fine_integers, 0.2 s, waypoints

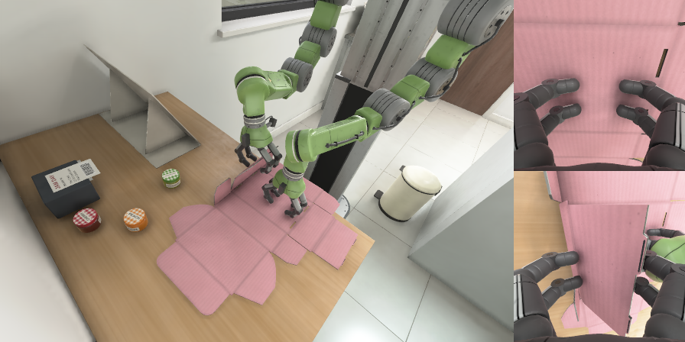R 530 -79 92, 0 25 -97, 1 97 25, 45, tips 18 -31 130, 18 31 131, -18 31 131, -18 -30 130. L 534 34 1, 1 -1 -100, 1 100 -1, 45, tips 18 30 131, 18 -31 130, -18 -31 131, -18 31 130. Base. Camera 981 202 619, -59 -37 -72, -63 77 11
53027,-7870,9180,115,31147,3889,4534,1787,-3080,13009,1842,3054,13051,-1842,3056,13051,-1842,-3031,13026,53432,3410,68,106,31292,-130,4496,1825,3006,13055,1842,-3090,13049,-1842,-3107,13071,-1842,3075,13047,0,0,0

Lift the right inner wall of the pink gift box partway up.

53191,-7275,8647,116,31114,4165,4489,1886,-3001,13016,1842,3074,13059,-1842,3074,13059,-1842,-3136,13026,52963,3676,-1683,95,31415,-3,5224,1909,3211,13255,1842,-3494,13519,-1842,-3387,13174,-1842,3386,13417,1,13,3
